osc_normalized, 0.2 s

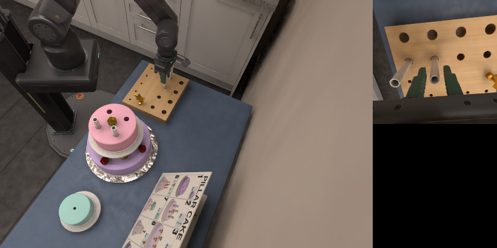R 477 -125 105, 0 0 -100, -50 -87 0, 29. Base. Camera 427 -753 869, 14 46 -88, 99 -9 11

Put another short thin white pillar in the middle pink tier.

[0.000, 0.000, 0.000, 0.000, 0.000, 0.000, 0.85, 0.000, 0.000, 0.000]
